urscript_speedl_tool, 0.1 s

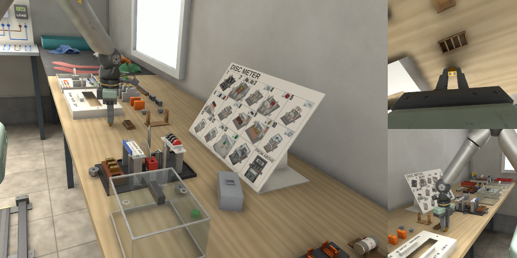R -272 386 968, 0 100 0, 24 0 -97, 20. Base. Camera 414, 4 38 92, 99 -10 0

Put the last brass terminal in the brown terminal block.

speedl(in_tool([-0.001, 0.031, -0.110, -0.01, 0.00, 0.17]), a=5)
rq_move(230)
set_base([0.000, 0.000, 0.00])
